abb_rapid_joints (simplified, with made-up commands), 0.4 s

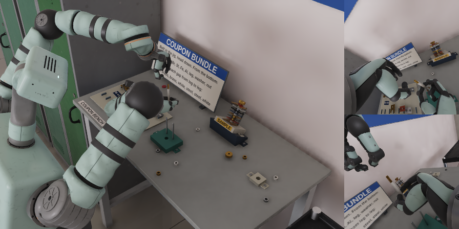R joints 148 32 -119 114 -164 100 2, 602 8 173, 83 47 -29, 50 -87 0, 0, tips 15 30 90, 16 45 92, 5 37 53. L joints 153 43 -106 83 -108 96 -116, 590 27 258, 6 -9 -99, -91 -42 -1, 10, tips 15 -24 90, 14 -55 91, 6 -37 63. Torso joints 120. Base. Camera -45 -854 937, 48 63 -61, 80 -60 0
T_ROB_R: MoveAbsJ [147.8,32.5,-118.5,114.2,-163.8,100.1,1.5], v10, fine, tool0;
T_ROB_R: g_MoveTo 0.0;
T_ROB_R: Set_thumb [14.7,29.7,89.8];
T_ROB_R: Set_index [16.2,44.8,91.9];
T_ROB_R: Set_middle [5.5,36.8,53.3];
T_ROB_L: MoveAbsJ [153.5,42.6,-106.4,83.0,-108.3,95.7,-116.4], v10, fine, tool0;
T_ROB_L: g_MoveTo 9.9;
T_ROB_L: Set_thumb [14.5,-23.6,90.4];
T_ROB_L: Set_index [14.5,-55.5,91.0];
T_ROB_L: Set_middle [5.5,-36.6,62.5];
Set_torso [119.7];
Set_base [0.0,0.0,0.0];

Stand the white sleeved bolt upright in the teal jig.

T_ROB_R: MoveAbsJ [150.3,27.5,-122.7,112.0,-163.5,104.7,8.3], v50, fine, tool0;
T_ROB_R: Set_thumb [16.7,34.7,88.8];
T_ROB_R: Set_index [16.6,40.7,89.5];
T_ROB_R: Set_middle [5.5,37.8,52.3];
T_ROB_L: MoveAbsJ [152.3,38.8,-105.9,79.0,-108.2,95.3,-116.1], v60, fine, tool0;
T_ROB_L: g_MoveTo 9.5;
T_ROB_L: Set_thumb [14.6,-23.4,90.5];
T_ROB_L: Set_index [14.3,-55.6,91.1];
T_ROB_L: Set_middle [5.5,-37.2,62.3];
